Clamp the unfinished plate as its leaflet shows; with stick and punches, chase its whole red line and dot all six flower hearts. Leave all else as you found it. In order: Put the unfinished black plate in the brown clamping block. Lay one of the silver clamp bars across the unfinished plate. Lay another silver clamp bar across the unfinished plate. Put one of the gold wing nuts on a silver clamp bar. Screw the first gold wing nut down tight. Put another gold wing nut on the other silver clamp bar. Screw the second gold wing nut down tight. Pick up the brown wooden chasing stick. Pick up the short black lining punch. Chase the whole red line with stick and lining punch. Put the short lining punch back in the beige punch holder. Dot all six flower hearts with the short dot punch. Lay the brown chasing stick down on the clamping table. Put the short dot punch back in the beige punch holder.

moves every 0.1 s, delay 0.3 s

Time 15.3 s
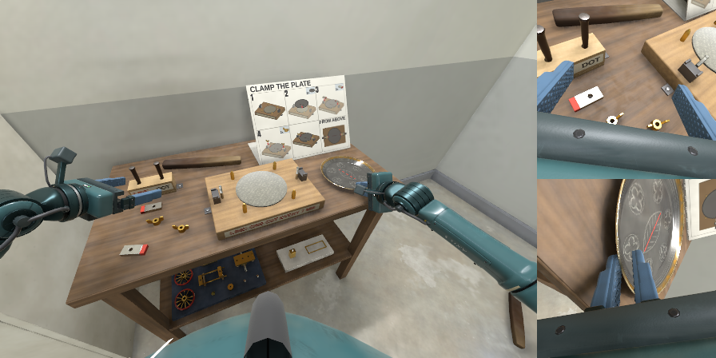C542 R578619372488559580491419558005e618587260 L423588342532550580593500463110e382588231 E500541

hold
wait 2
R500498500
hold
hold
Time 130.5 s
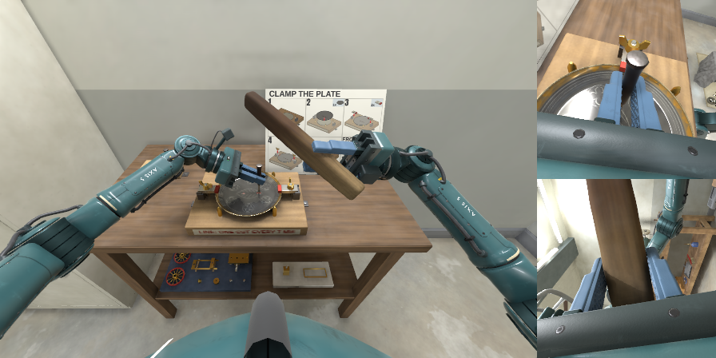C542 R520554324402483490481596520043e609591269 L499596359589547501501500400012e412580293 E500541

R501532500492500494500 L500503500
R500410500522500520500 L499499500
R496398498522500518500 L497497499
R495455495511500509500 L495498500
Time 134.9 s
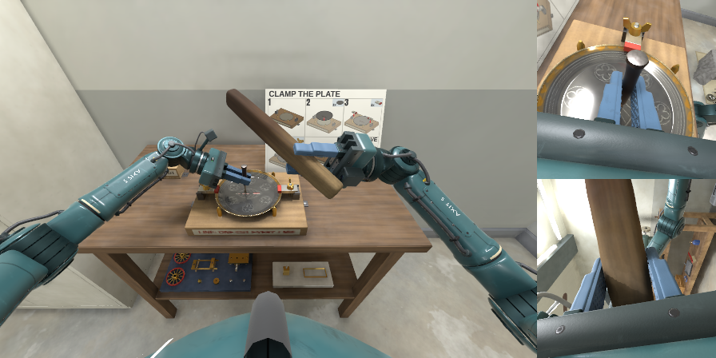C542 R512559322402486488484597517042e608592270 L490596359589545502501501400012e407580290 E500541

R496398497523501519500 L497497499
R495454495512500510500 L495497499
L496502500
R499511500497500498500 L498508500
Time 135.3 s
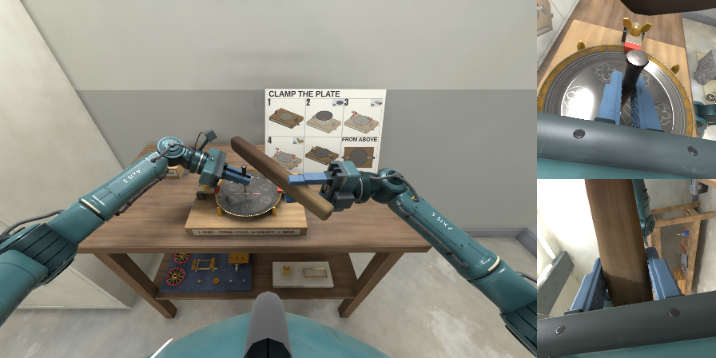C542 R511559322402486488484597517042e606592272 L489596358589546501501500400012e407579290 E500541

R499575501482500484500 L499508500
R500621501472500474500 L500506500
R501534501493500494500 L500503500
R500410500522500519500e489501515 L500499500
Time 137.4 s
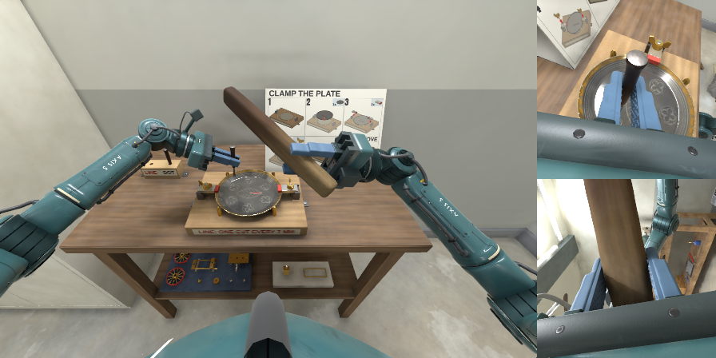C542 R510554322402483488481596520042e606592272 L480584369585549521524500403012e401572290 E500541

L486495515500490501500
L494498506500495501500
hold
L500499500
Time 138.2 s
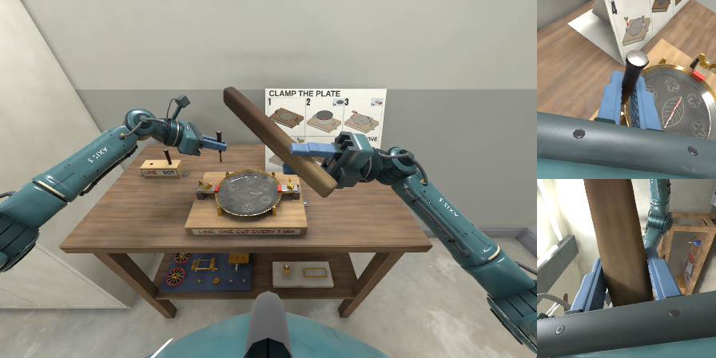C542 R510554322402483488481596520042e606592272 L470581380575552541548500412012e398568290 E500541

L496490498501484499500
L487492501501482499500
L476495505502482499500
L464499509502482499500
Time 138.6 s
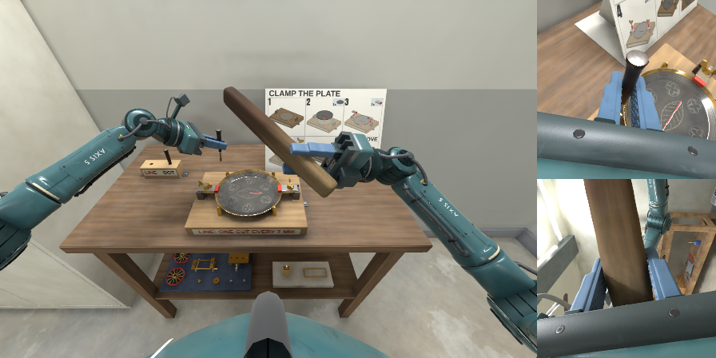C542 R510554322402483488481596520042e606592272 L470579379569551551558501419012e394567287 E500541

L456504512501481499500
L451506515501481500500e488496487
L449507516501481500500e490496489
L449507516501481500500
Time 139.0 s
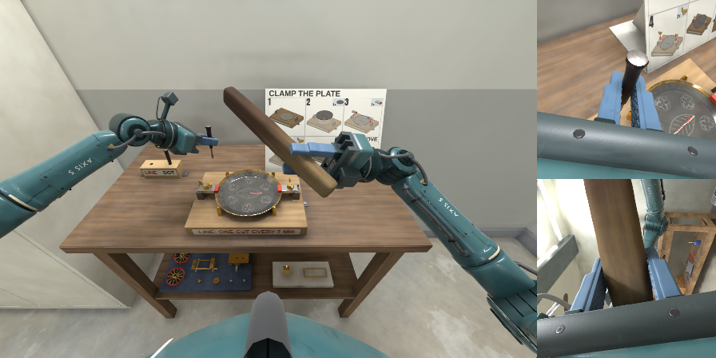C542 R510554322402483488481596520042e606592272 L458577382554549568578501437012e388565281 E500541

L449507515501481500500
L448507515501481500500
L449506514502481500500
L450507514502481500500
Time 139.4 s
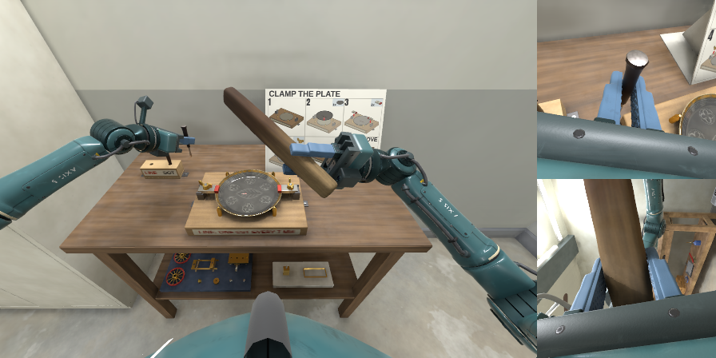C542 R510554322402483488481596520042e606592272 L437580389534548581592501461012e385565277 E500541

L451508513501481500500
L454513512501485500500
L457518511501491500500
L464522508500495500500e500500500
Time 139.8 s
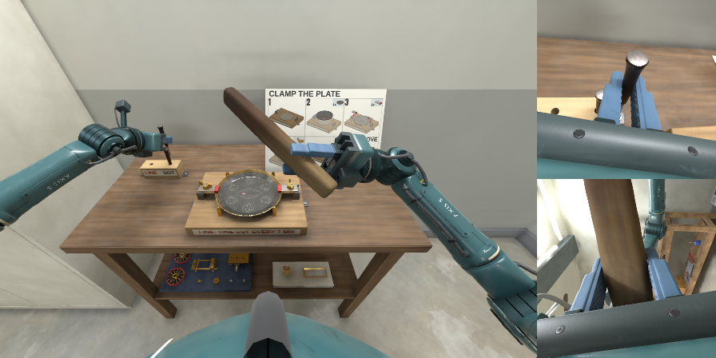C542 R510554322402483488481596520042e606592272 L416583395511546588599501487012e385567276 E500541

L476521505500498500500
L487518502
L496517500
L499512500
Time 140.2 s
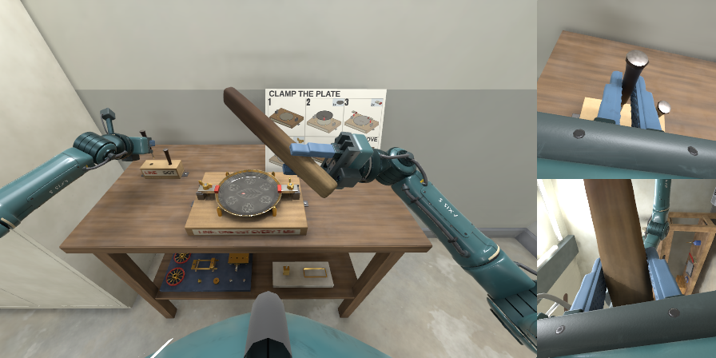C542 R510554321402483488481596520042e606592272 L400591399500546589600501500012e386568276 E500541

L500506500
hold
hold
L501499500
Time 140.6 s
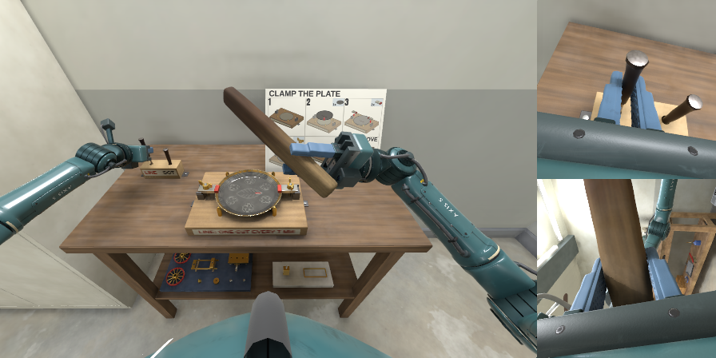C542 R510554321402483488481596520042e606592272 L397597400500545589600501500012e386570276 E500541

L501504500
L501512500
L500519499
L499521499
L499516499
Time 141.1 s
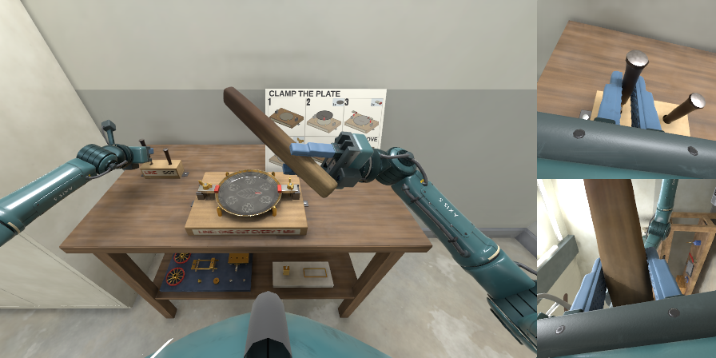C542 R510554322402483488481596520042e606592272 L398598400500545589600501500012e387571276 E500541

L500508500
hold
hold
L500501500500500500500
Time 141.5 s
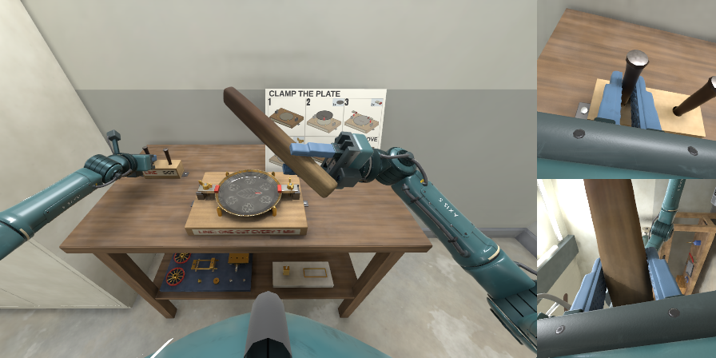C542 R510554322402483488481596520042e605592272 L397604400500544590600501500012e388573276 E500541

hold
hold
hold
L500500500
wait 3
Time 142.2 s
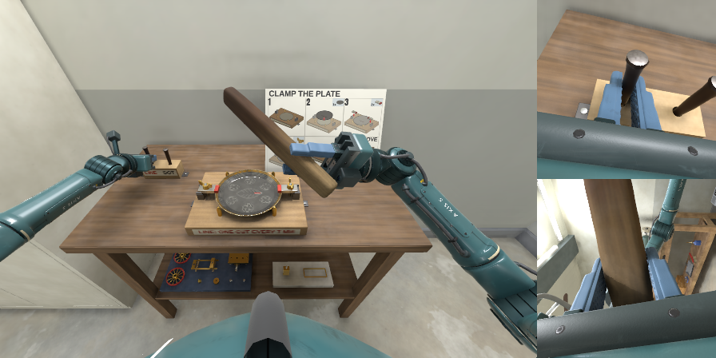C542 R510554322402483488481596520042e606592272 L398604400500544590600501500012e388573276 E500541

L500500500500500500522
hold
hold
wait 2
L500501491499500500500
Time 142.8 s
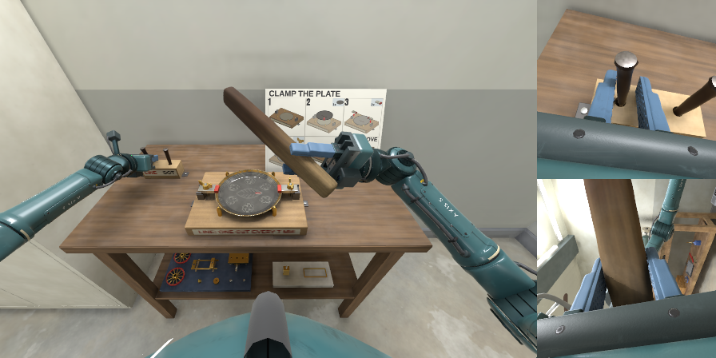C542 R510554322402483488481596520042e606592272 L398604400500544590600501500032e388573276 E500541

L500504477
L511503471498500500500
L529498475496500500500
L540493486495500499503
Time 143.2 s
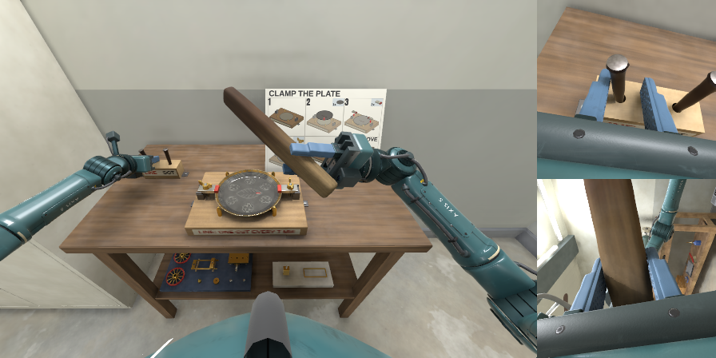C542 R510554322402483488481596520042e606592272 L398605396500545589600501500034e386574272 E500541

L539492495496500499500
L527495500497500500500
L513497501
hold
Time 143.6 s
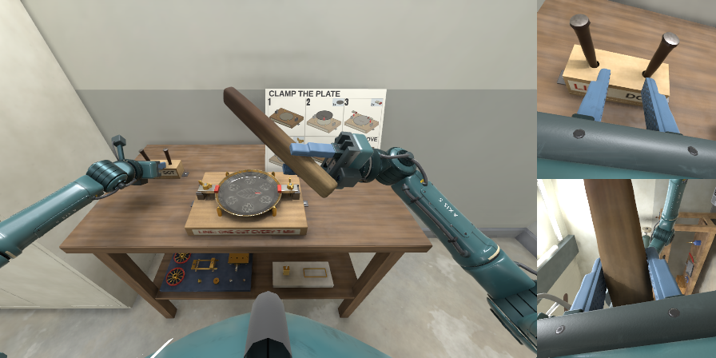C542 R510554322402483488481596520042e606592272 L411604389500550587600500500037e385576270 E500541

L500500500
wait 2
L500500501500500500492
L500503509
L501505517e509499514
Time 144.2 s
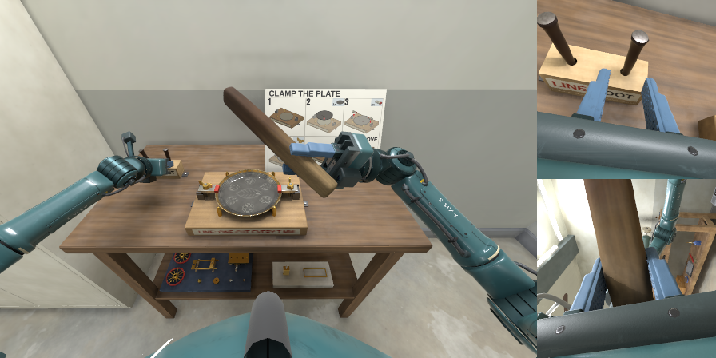C542 R510554322402483488481596520042e606592272 L414603389500551586600501500037e387577271 E500541

L501504521
L500502520
L500501512
hold
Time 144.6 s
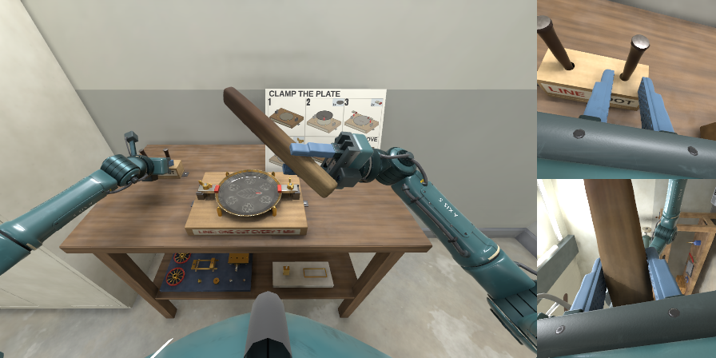C542 R510554321402483488481596520042e606592272 L414604393500551586600501500029e390576276 E500541

hold
L500499500500500500471
hold
L500500500
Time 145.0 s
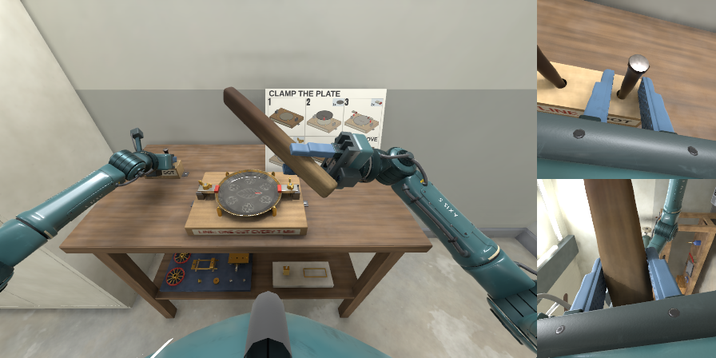C542 R510554322402483488481596520042e606592272 L414605398500551586600501500029e392577278 E500541

hold
hold
hold
hold
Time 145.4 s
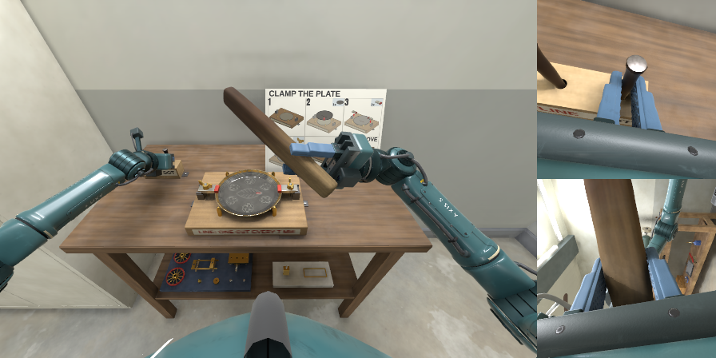C542 R510554322402483488481596520042e606592272 L414604398500551586600501500012e392576278 E500541

hold
hold
hold
L500501499
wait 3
R505501512501499500500 L500488500
R511502524500498500500 L500474500
R514502530500498499500 L502461501500501500500
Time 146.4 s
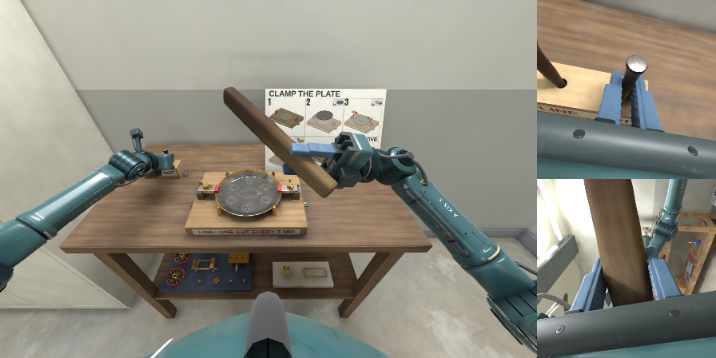C542 R510554322402483488481596520042e606592272 L414604398500551586600501500012e392577278 E500541

R513502528500499499500 L505458500500503500500
R508501517 L511453498500506500500
L518452496500510499500
R500499500 L525460493500514499500
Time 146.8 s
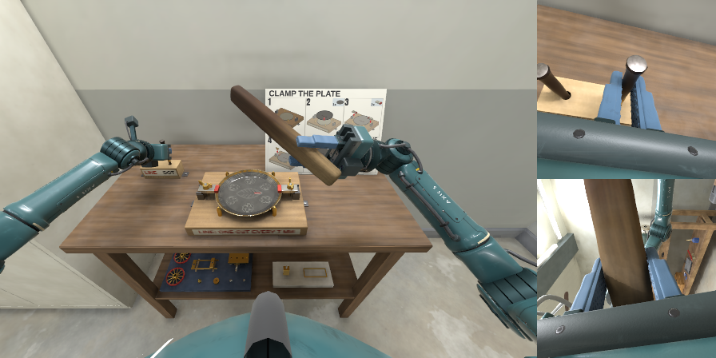C542 R515555332402484485482596520042e603590278 L415591397501552586600501498012e390572279 E500541

L528475492500516500500
L532489492500517500500
L535496491500518500500
L535499490500519499500
